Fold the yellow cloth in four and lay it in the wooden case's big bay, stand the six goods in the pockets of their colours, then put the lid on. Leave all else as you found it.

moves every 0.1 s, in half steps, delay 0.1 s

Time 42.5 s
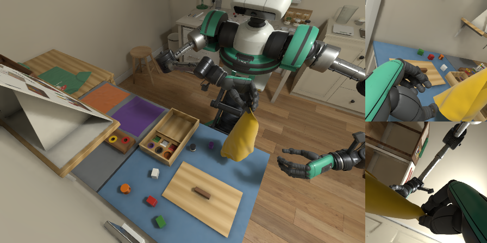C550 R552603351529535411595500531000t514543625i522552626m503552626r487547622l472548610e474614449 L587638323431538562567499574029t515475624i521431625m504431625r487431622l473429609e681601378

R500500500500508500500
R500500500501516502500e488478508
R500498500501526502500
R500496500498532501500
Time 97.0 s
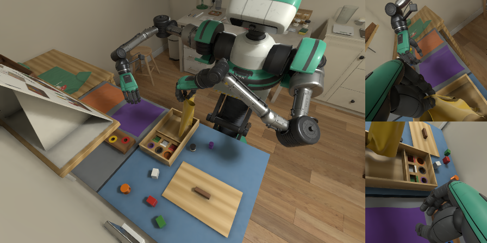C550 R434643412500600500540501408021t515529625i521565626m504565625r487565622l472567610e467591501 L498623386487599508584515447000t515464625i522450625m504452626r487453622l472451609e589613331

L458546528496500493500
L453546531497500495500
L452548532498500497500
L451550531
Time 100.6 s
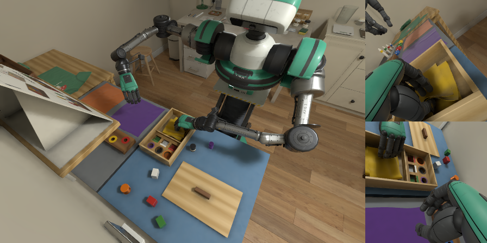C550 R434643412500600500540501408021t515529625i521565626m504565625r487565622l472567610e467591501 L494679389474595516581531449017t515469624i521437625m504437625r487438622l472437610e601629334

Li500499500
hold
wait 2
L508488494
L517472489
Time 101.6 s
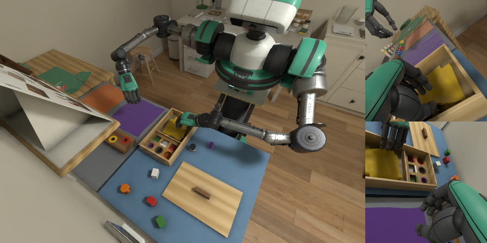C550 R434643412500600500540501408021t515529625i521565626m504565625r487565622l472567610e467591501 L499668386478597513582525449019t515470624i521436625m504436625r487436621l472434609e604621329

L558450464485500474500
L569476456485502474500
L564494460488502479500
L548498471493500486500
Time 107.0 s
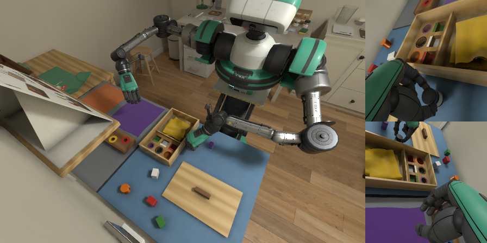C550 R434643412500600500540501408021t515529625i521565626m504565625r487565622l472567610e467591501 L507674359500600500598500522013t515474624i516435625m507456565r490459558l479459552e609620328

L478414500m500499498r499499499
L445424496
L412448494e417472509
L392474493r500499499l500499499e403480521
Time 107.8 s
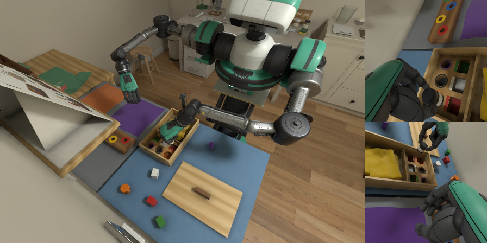C550 R434643412500600500540501408021t515529625i521565626m504565625r487565622l472567610e467591501 L474659356501600501598499522014t515474624i516435625m507455563r490458556l478458551e579611336

L426534494
L461550495
L488554496
L499548498
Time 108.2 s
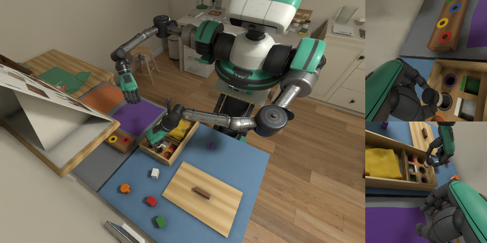C550 R434643412500600501540501408021t515529625i521565626m504565625r487565622l472567610e467591501 L464667355501600501598499522014t515474624i516435625m507455563r490458556l478458551e570614343

L502530499
L501514502
L502504499
hold
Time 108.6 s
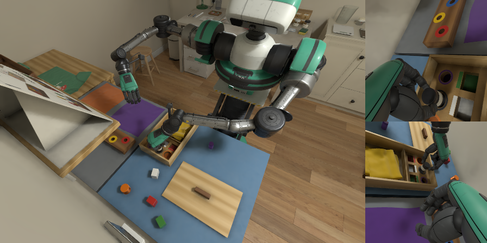C550 R434643412500600500540501408021t515529625i521565626m504565625r487565622l472567610e467591501 L464671355500600500598500522014t515474624i516435625m507455563r490458556l478458551e571616344

hold
hold
L500502500498500501500
L502504499
L502508499
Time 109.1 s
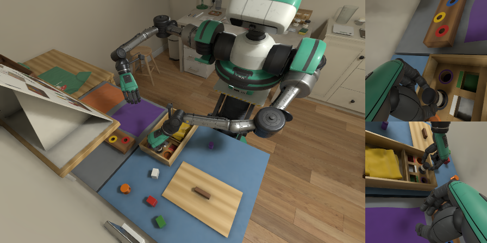C550 R434643412500600500540501408021t515529625i521565626m504565625r487565622l472567610e467591501 L464672355500600499598500522014t515474624i516435625m507455563r490458556l478458551e571616344

L500510500
L500512500
L500512500
L500512500
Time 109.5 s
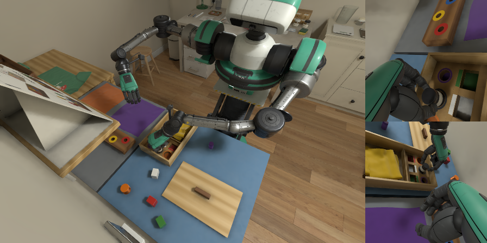C550 R434643412500600500540501408021t515529625i521565626m504565625r487565622l472567610e467591501 L464674355500600499598500522014t515474624i516435625m507455563r490458556l478458551e571617344

L500510500
L500510500
L500510500
hold
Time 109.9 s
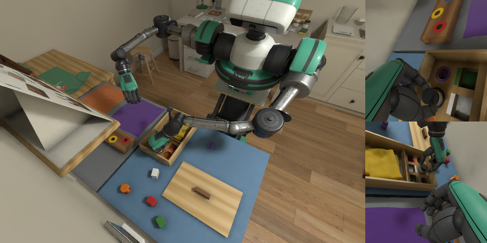C550 R434643412500600500540501408021t515529625i521565626m504565625r487565622l472567610e467591501 L464677355500600499598500522014t515474624i516435625m507455563r490458556l478458551e571618345

hold
hold
L502500499t502490498i501509498
Lt500499500i500501500
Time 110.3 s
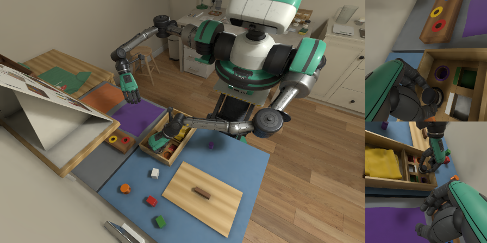C550 R434643412500600500540501408021t515529625i521565626m504565625r487565622l472567610e467591501 L464677355500600499598500522014t515474625i516435626m507455563r490458556l478458551e571618345

Lt500501500i500499500
Lt499501500i500499500
Lt499502500i500498500
Lt500503500i500498500
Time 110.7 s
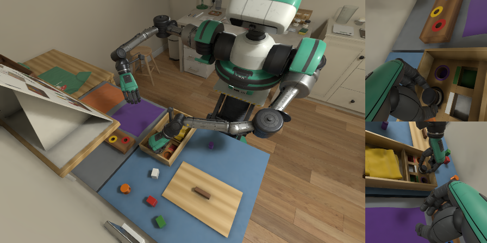C550 R434643412500600500540501408021t515529625i521565626m504565625r487565622l472567610e467591501 L464677355500600499598500522017t515476625i515433626m507455563r490458556l478458551e571619345

Lt500504500i500495500m500501504r500500503l500502503
Lt500502500m500500506r500501504l500501503
Lm500500506r500503505l501502506
Lm499500506r500501505l500501503
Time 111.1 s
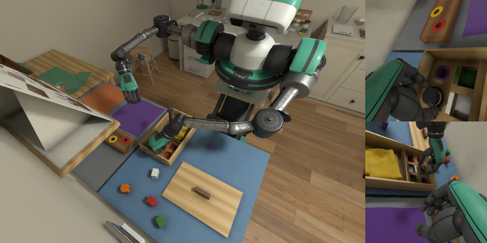C550 R434643412500600500540501408021t515529625i521565626m504565625r487565622l472567610e467591501 L464677355500600499598500522023t515479625i515428626m507456569r490459560l478459554e571619345

Lm499501505r500500504
Lm500500502r500499503l500500502
L501492502m500500502r500500502
L501478502r500500502
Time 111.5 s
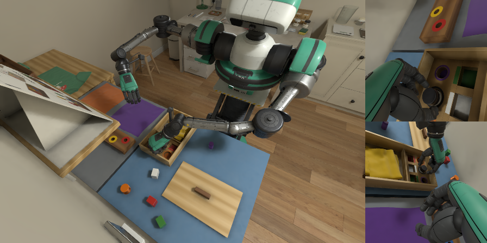C550 R434643412500600500540501408021t515529625i521565626m504565625r487565622l472567610e467591501 L464677355500600499598500522022t515479625i515427626m506456573r490459565l478460557e571618345

L500460500l500500501
L500442500l500500501e501470487
L500446500
L501468502
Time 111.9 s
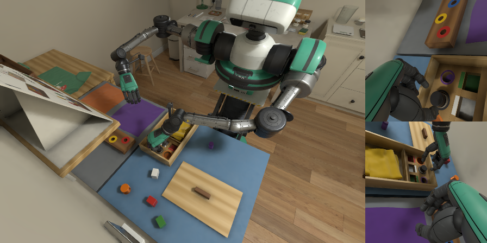C550 R434643412500600500540501408021t515529625i521565626m504565625r487565622l472567610e467591501 L464667355499600499598501522022t515479625i515427626m506457574r490460566l478460559e571614343

hold
Ll501501501
hold
L503500501t500501500i499499500
L518498502500502500500t500507500i499493500
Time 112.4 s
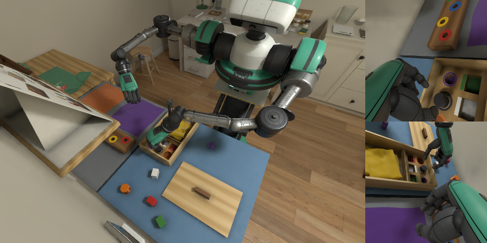C550 R434643412500600500540501408021t515529625i521565626m504565625r487565622l472567610e467591501 L464666355500600499598500522023t515479625i515427626m506457574r490460566l479461560e571613343

L538498503500506500500
L568498505500512500500
L591500507500516500500i500499499
L611498508500518500500e597502447
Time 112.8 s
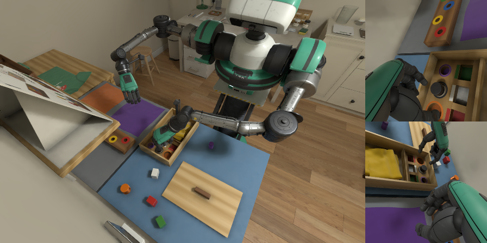C550 R434643412500600500540500408021t515529625i521565626m504565625r487565622l472567610e467591501 L476666356499600499599501515032t515486625i515421626m506456574r490460566l479461560e582615335

L622498510502520499500e605498452
L626498512501520497500e611494457
L626500512501522497500
L626498512501522497500
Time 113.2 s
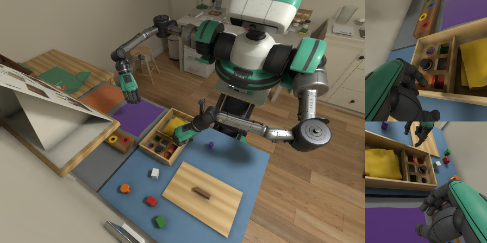C550 R434643412500600500540501408021t515529625i521565626m504565625r487565622l472567610e467591501 L501666358499600499600501501032t515486625i515421625m506456574r490460566l479461560e604615327

L625498511502520496500
L615498510502518496500
L599500508502518499500
L575500508502514499500
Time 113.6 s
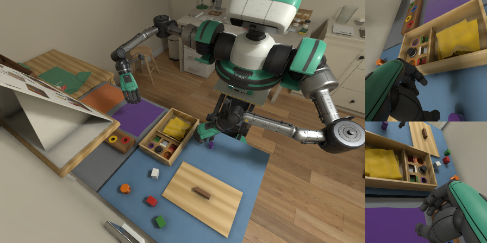C550 R434643412500600500540500408021t515529625i521565626m504565625r487565622l472567610e467591501 L524665361499600499599501488032t515486625i515421625m506456574r490460566l479461560e626613326

L549500506501508497500
L524500503501504497500
hold
hold
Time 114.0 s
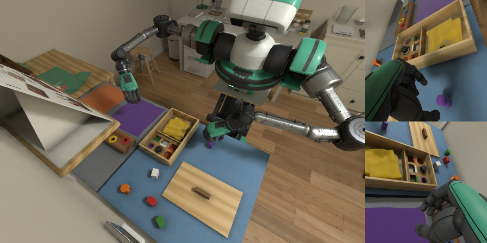C550 R434643412500600500540501408021t515529625i521565626m504565625r487565622l472567610e467591501 L530665362500600500599500484032t515486625i515421625m506456574r490460566l479461560e633612326

hold
L502516499t500496500i500503501e500498500
L502534499t500491500i500508501
L500548500t500488500i500512500
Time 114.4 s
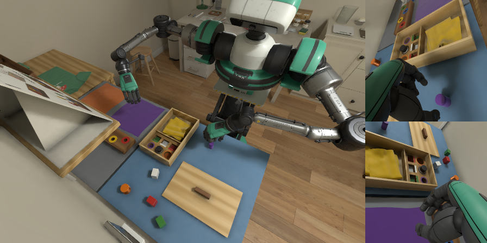C550 R434643412500600500540501408021t515529625i521565626m504565625r487565622l472567610e467591501 L530668361500600500599500484027t515482625i515424626m506456574r490460566l479461560e633612327

L501554502t500488500i500514500
L501546502t500488499i500508499
L501534502t501495500i501507500
L500518500t500501500i500502500
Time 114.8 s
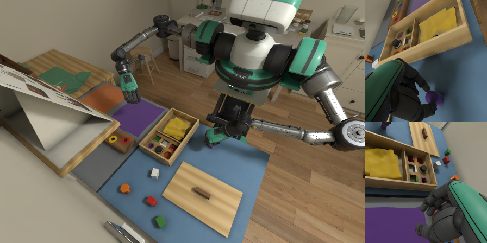C550 R434643412500600500540501408021t515529625i521565626m504565625r487565622l472567610e467591501 L530677362500600500599500484010t515471625i515435626m506456574r490460566l479461560e633616328

Lt501495498i501509498m500500499r500500499l500500499
Lt501487496i502514495m500500497r500500497l500500497
Lt502482494i503518494l501500497
Li503516494m500500497r500500497
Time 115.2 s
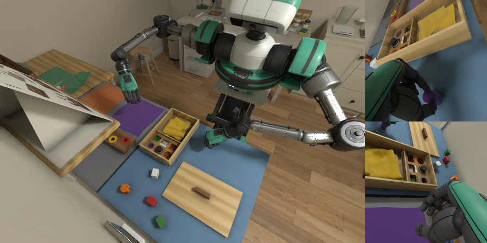C550 R434643412500600500540501408021t515529625i521565626m504565625r487565622l472567610e467591501 L531678362500600500599500484009t515471624i515438625m506456572r490460564l479461557e633616328

Lt502482495i503516495m500500497r500500497l501499497
Lt501483495m500500497
Li502517494m500500497r500500497l500500498
Lm500500497r500500497l500500498
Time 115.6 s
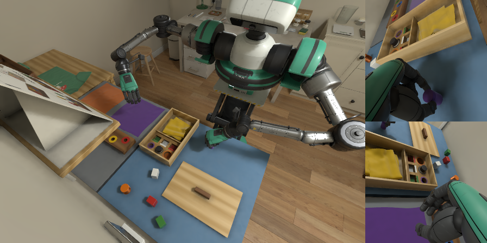C550 R434643412500600500540501408021t515529625i521565626m504565625r487565622l472567610e467591501 L531678362500600500599500484009t515470624i516437626m506456568r490460560l479460554e633616328

L500490500
L500470500t502483495m500500497r500499497l500499498
L498442501
L496416501
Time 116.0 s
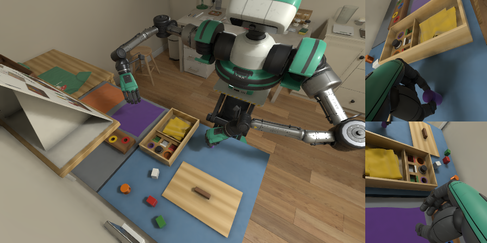C550 R434643412500600500540501408021t515529625i521565626m504565625r487565622l472567610e467591501 L530673362500600500599500484009t515471624i515438625m506456565r490459557l479460552e633614327

L469412501500496500500m500499498r499499499l500499499e467464483
L428432500502490499500e423478482
L393462502502486499500e387494489
L376484501500482500500r500498499
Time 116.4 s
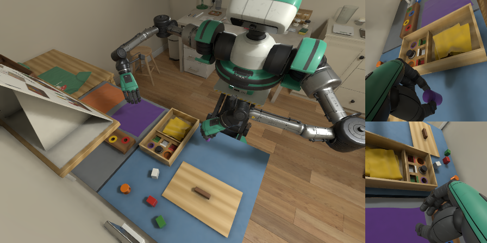C550 R434643412500600501540501408021t515529625i521565626m504565625r487565622l472567610e467591501 L518659361500600501600500490009t515471624i515438625m506455563r490458556l478459551e620610324

L371494502500482500500
L371498504500482500500
L372498503498482501500
L371500502498480504500e384494542
